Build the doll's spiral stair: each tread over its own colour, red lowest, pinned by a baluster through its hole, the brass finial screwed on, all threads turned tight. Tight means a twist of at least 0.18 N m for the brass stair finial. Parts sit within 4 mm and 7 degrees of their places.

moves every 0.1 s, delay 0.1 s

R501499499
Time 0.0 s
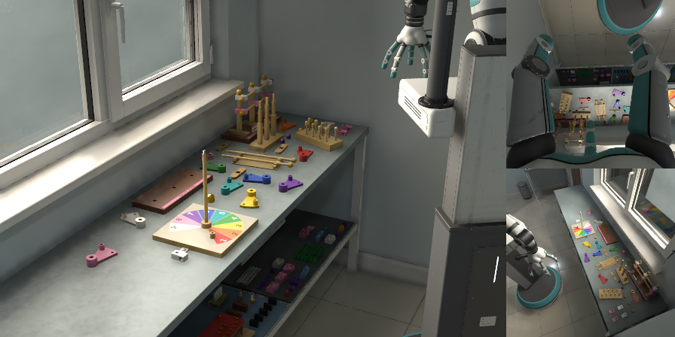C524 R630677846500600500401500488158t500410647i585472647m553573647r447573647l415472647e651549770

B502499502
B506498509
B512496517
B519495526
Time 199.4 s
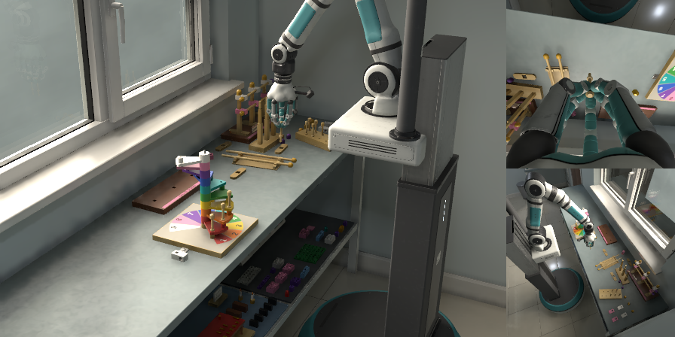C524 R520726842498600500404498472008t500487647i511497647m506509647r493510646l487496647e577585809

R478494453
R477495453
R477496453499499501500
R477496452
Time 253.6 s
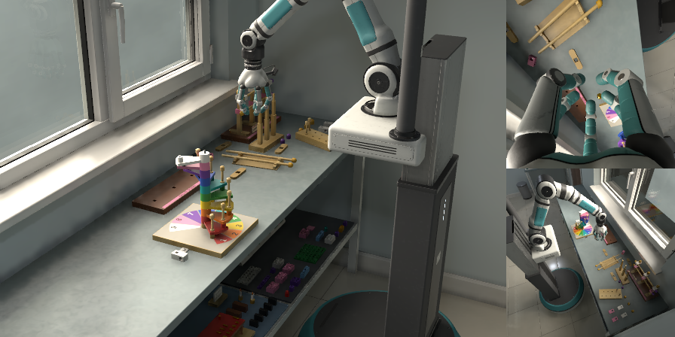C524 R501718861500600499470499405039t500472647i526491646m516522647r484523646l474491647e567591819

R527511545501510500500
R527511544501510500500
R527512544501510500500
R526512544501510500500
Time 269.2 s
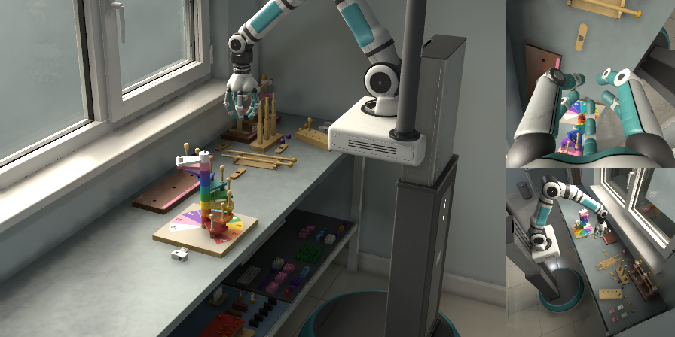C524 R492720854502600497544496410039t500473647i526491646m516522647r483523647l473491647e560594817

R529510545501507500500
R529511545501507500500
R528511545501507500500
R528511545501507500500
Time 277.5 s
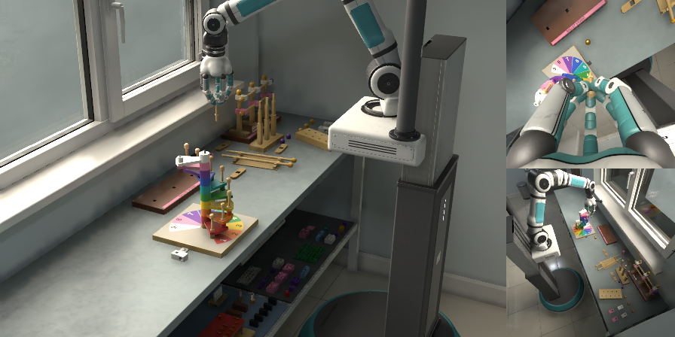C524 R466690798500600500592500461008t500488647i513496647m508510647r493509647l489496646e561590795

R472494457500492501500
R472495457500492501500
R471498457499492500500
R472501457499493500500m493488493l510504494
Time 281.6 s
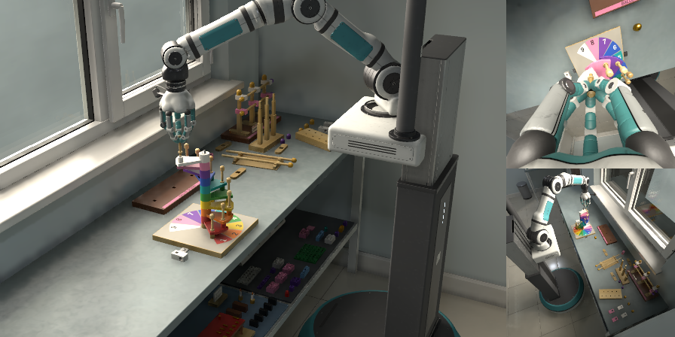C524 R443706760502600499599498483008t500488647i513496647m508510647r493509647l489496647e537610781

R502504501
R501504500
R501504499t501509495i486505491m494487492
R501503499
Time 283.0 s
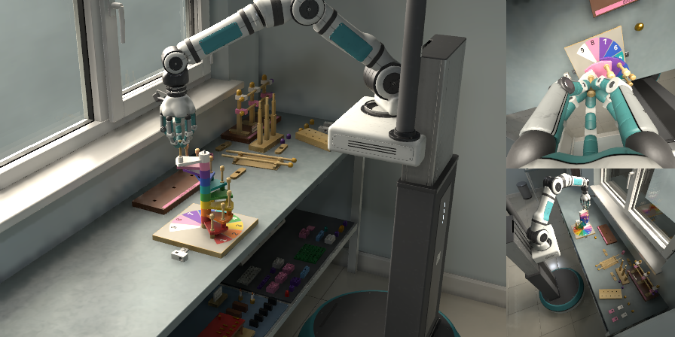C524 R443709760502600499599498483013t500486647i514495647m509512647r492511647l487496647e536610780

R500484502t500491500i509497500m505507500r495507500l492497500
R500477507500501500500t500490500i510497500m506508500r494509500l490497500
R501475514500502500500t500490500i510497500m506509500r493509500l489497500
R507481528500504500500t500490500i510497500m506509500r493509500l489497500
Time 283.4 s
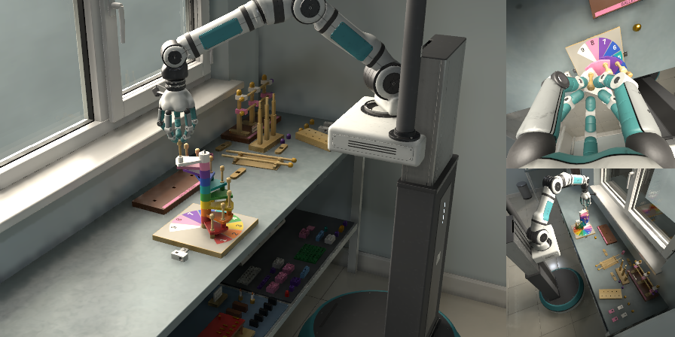C524 R443702762502600499598498482031t500476646i523492646m514519647r487518646l479493646e538608782

R515492540500506500500t500491500i510497500m506508500r494509500l490497500
R519508544500506500500i506498500
R519521542500506500500m502503500
R517531538501506500500
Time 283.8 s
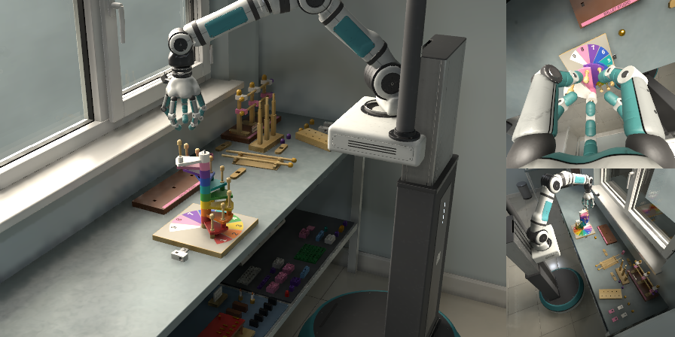C524 R448701778502600499597498474052t500466646i533489646m520527647r480528646l468490646e543602789

R516536534501505501500
R515540530501504501500
R514542527500504500500
R512544524500503500500
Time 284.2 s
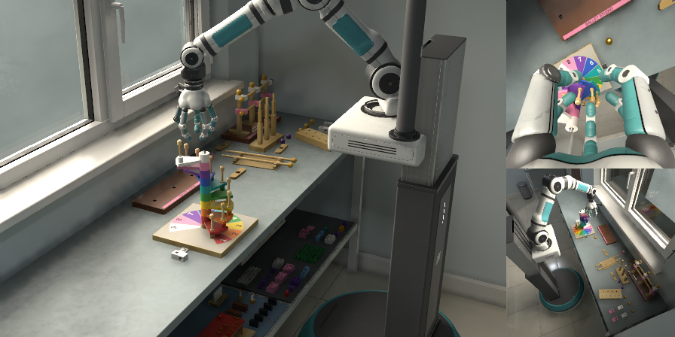C524 R455718793501600499594498467053t500465646i533489646m520528647r480528646l467490646e541604794

R511545523501503501500
R511546521501503501500
R510547518500502501500
R509548516500502501500
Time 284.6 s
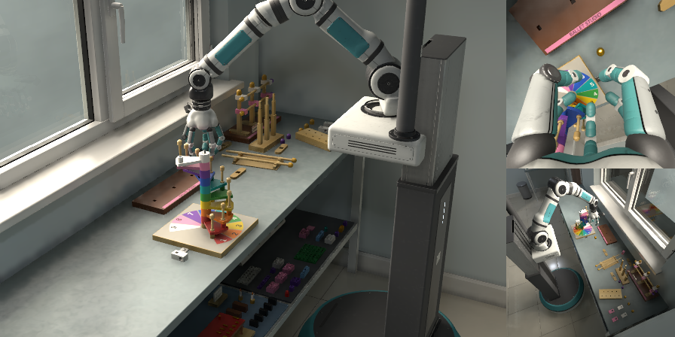C524 R459739802501600500593499463053t500465646i533489646m520528647r480528646l467490646e535610799

R507548515
R506546512500501501500
R505542509500501501500
R504534506
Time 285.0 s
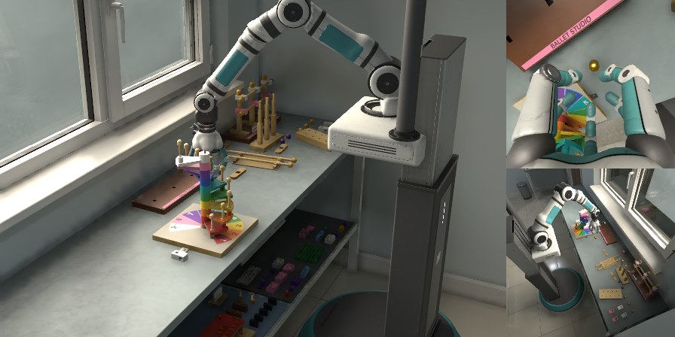C524 R461760808500600499592499461053t500465646i533489646m520528647r480528646l467490646e527621802

R503527504
R502518502
R502510501
R502504501
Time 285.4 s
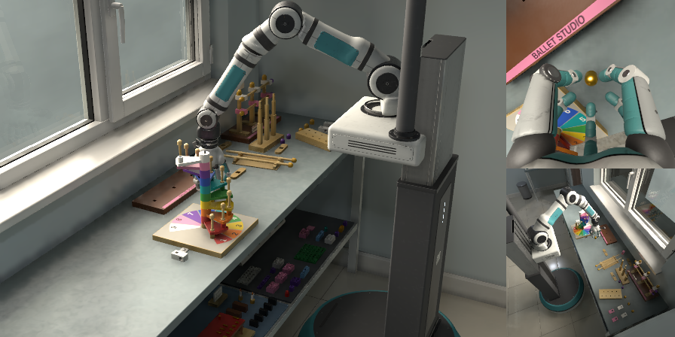C524 R462771809500600499592500460053t500465646i533489646m520528647r480528646l467490646e523627803

hold
hold
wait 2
R500502500t500501500i499500500m499499500r500499500
R500507501501501501500t500504500i496502500m497496500r502496500l504501500
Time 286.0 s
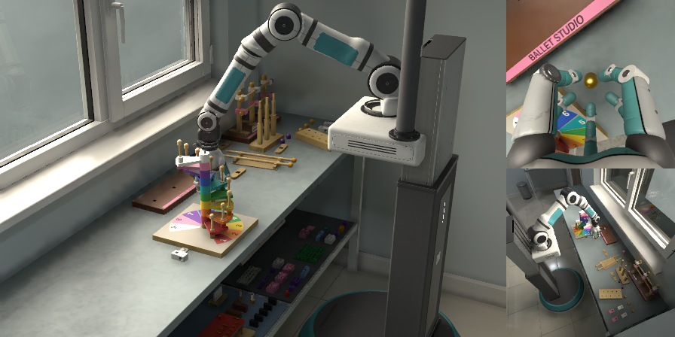C524 R462772809500600500592500460053t500465646i533489646m520528647r480528646l467490646e523628803

R500512501t500507500i493503500m495493500r504493500l507502500
R501515501500500500500t500510500i491503500m494491500r506492500l510503500
R501513501t500511500i489503500m493491500r507491500l510503500
R501509501t500511500i489503500m493491500r507491500l511503500
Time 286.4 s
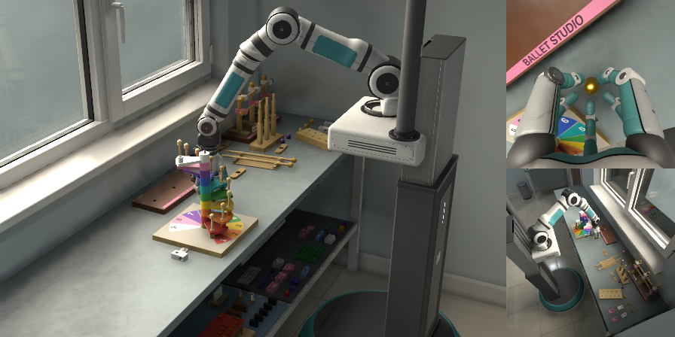C524 R462778810500600500592500460036t500474646i526492646m515521647r484522647l475492646e521632803

R501504500t500504500i496502500m496495499r503496500l504501500
Rt500504500i496502500m500500499r503496500l505502500
Rt500502499i497501499m497496498r502497498l503501499
Rt500506497i491503496m493491495r506492495l508503496
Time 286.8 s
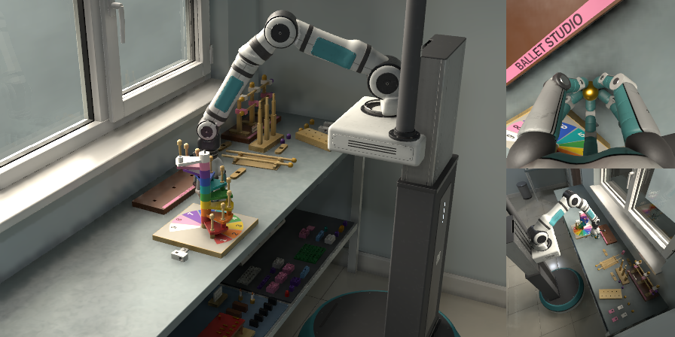C524 R462779810500600500592500460023t500481647i518494647m512516647r488516647l481494647e520633803

Rt500509495i487504493m490486492r508489492l512504493
R501498500t500507496i491503494m492490494r507491494l509503494
R501491500i492503495
R501481500i491503495
R501467499l509504495
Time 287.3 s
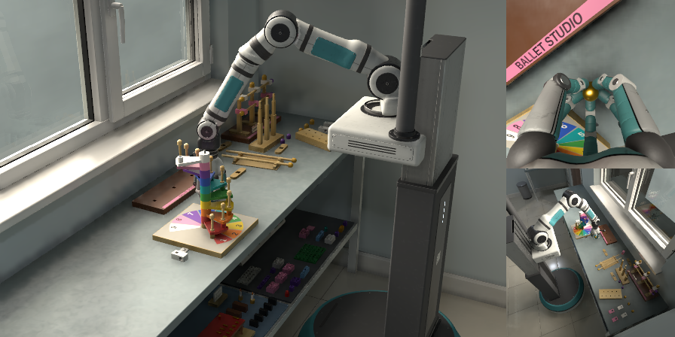C524 R462777810500600500592500460021t500482646i517495646m511515647r489515646l482494645e522631803

R501456498t500508496i490503495m492490494r507491494l510504495
R502449495t500509496i489503494m491489493r508490493l512505494
R502447492500499500500t500510495i487504493m490487492r509489492l513505493
R501447488500498500500
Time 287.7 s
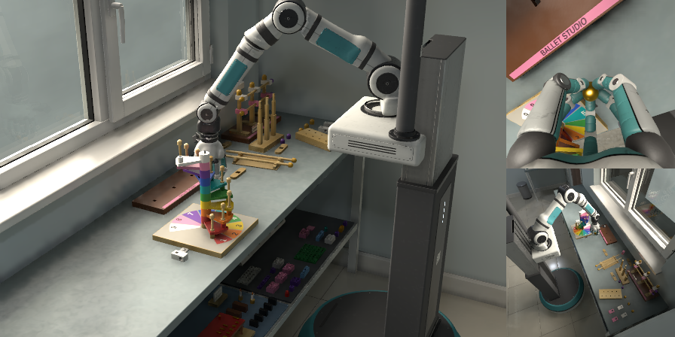C524 R462758808499600500592501460021t500482646i517495646m511515647r489515646l482494645e530616801

R500447485500498499500
R501448482500497499500
R501450479500496500500
R501452475500496500500
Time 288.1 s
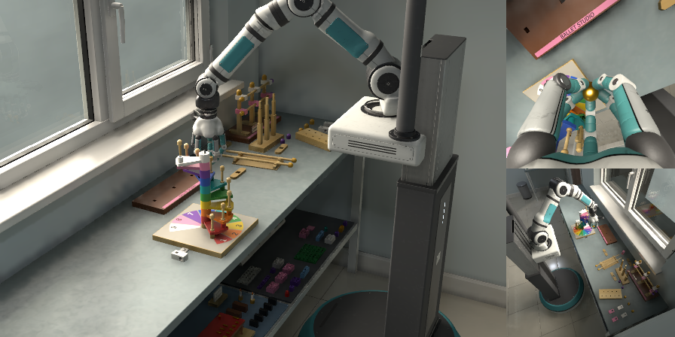C524 R462736801499600501593501464021t500482646i517495646m511515647r489515646l482494645e540604796

R501453472499495500500
R501456469499494500500
R500459465500494499500
R500463461500493499500
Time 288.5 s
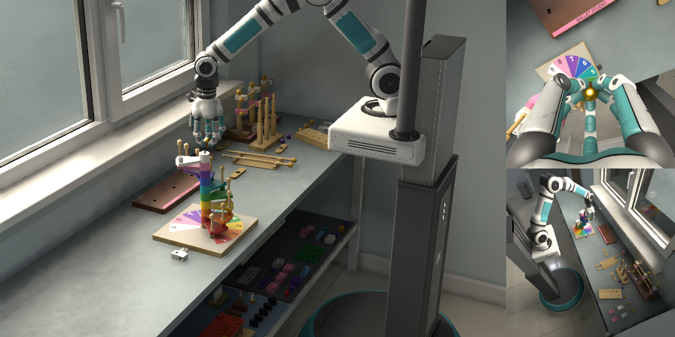C524 R462716788499600500596501471021t500482646i517495646m511515647r489515646l482494645e549597791

R501467458500492500500
R501474457500492500500m489488492
R501481458499492500500
R501490463499493500500
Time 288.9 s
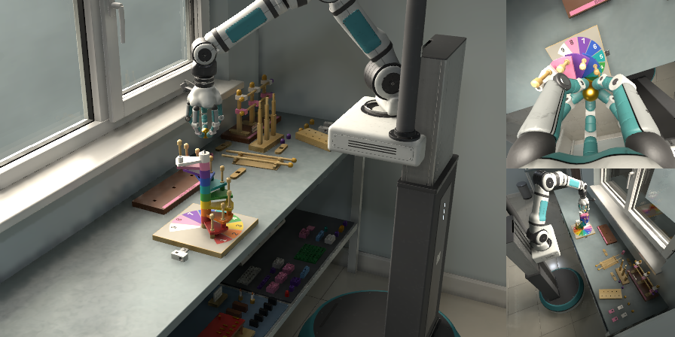C524 R461704769499600501599501483021t500482646i517495646m511515647r489515646l482494645e552596785

R501497471500495500500
R501501481500496500500
R501502489
hold
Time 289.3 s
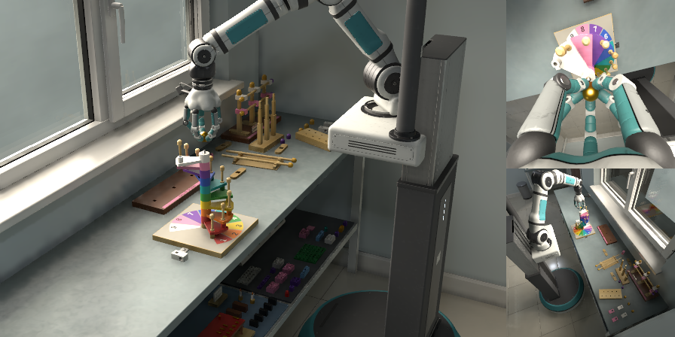C524 R461703757500600501600500490021t500482646i517495646m511515647r489515646l482494645e551597781

hold
R502499501
hold
hold
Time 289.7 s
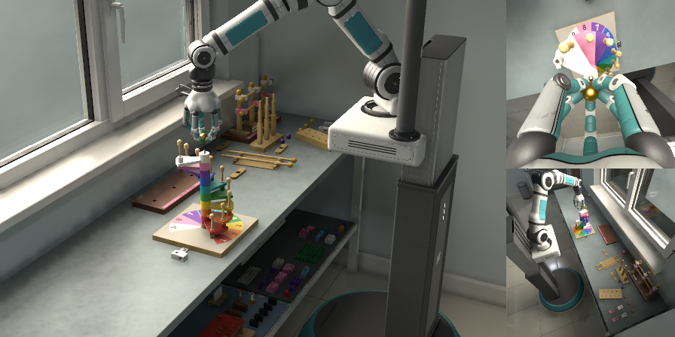C524 R461703757500600500600500490021t500482646i517495646m511515647r489515646l482494645e551597781

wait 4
R501500500
R501502501
R501504501
R502504502499500500500
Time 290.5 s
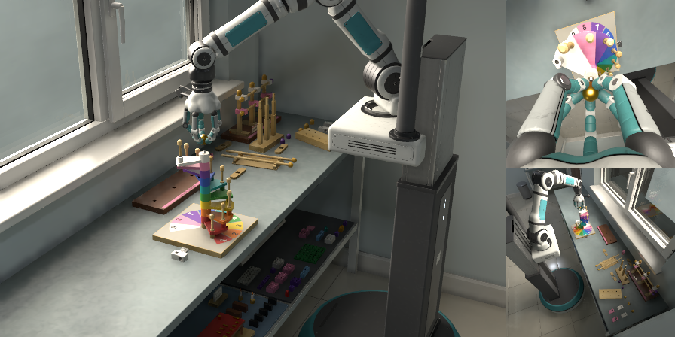C524 R461705757500600500600500490021t500482646i517495646m511515647r489515646l482494645e550597781

R502504501
R501504501
R501504500
R502504500
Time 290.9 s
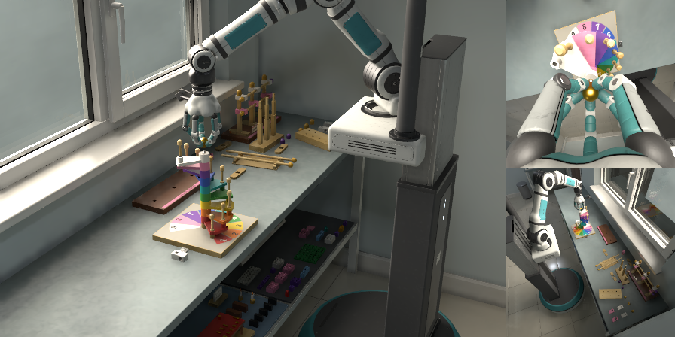C524 R461707757500600500600500490021t500482646i517495646m511515647r489515646l482494645e549598781

R502504500
R502504501i488503494m488488491l512505494
R501504501
R501504500
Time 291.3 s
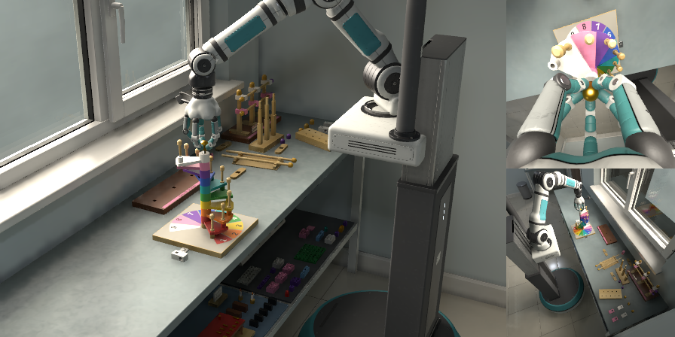C524 R461710757500600500600500490021t500482646i517495646m511515647r489515646l482494646e549599780

R501503500
R502503500
R501498500
R501496500
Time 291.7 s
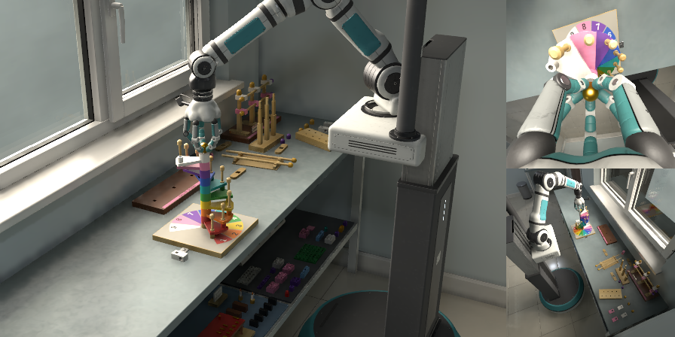C524 R461711757500600500600500490021t500482646i517495646m511515647r489515646l482494646e548599780

hold
hold
hold
hold
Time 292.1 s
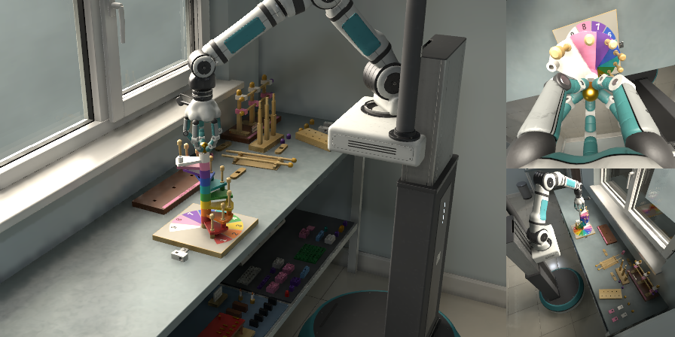C524 R461710757500600500600500490021t500482646i517495646m511515647r489515646l482494646e549599780

hold
R502500501
R502501501r510490493l512506493
hold
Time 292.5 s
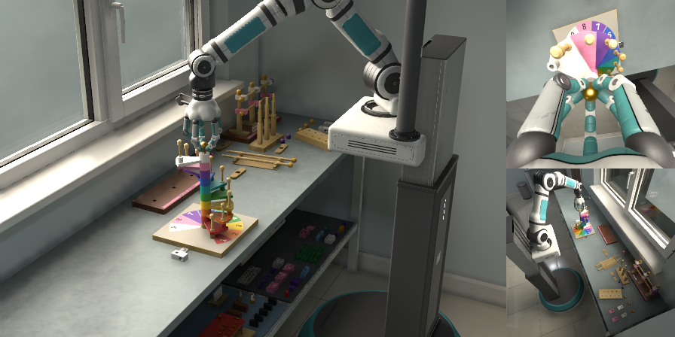C524 R461710757500600500600500490021t500482646i517495646m511515647r489515646l482494646e548599780

R502501500
R502501500
hold
R501499500
